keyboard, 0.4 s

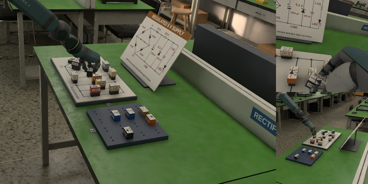R -143 567 1326, -3 91 42, 100 4 -1, 8, tips 15 31 124, 16 62 125, 6 45 63. Base. Camera 664, 4 44 90, 100 -10 0

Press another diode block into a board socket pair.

> x8 B 127 -6 -6.0
